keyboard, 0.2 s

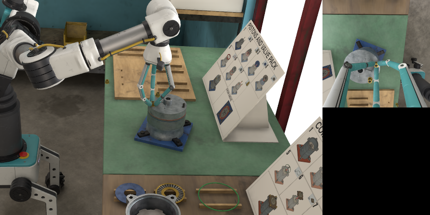R 47 780 1279, 0 100 0, -91 0 41, 7, tips 0 -10 198, 9 5 199, -8 5 199. Base. Camera 908, 5 53 85, 100 -9 0

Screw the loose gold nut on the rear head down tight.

> e8 z3
